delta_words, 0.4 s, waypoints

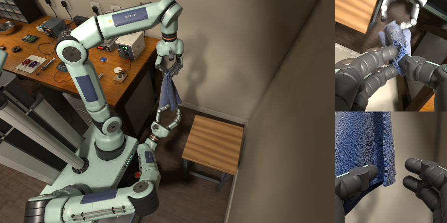R -16 868 610, 56 -34 75, 80 0 -60, 39, tips 0 -32 177, 15 30 178, -15 30 178. L -16 616 655, 0 100 0, -99 0 -13, 0, tips 0 20 174, 15 1 177, -15 2 176. Camera 1588, -4 82 57, 100 5 0

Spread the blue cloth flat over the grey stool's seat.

R right 4 up 1 away 3 tipaway 0 open 1t500500501i500500500m500500500 L right 0 tipaway 0t500477489i500518489m500517490
